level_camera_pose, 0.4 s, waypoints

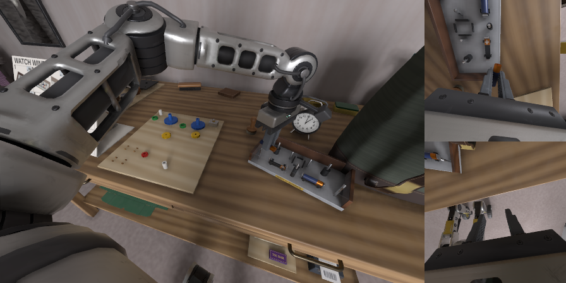R 390 226 41, 0 100 0, 95 0 -31, 44. L 164 293 326, 0 100 0, -79 0 -62, 13. Base. Head 27 41. Camera 1172, 0 66 76, 100 0 0
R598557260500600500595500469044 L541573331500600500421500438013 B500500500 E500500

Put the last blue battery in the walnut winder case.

L552581330500600501438500421000 E499500
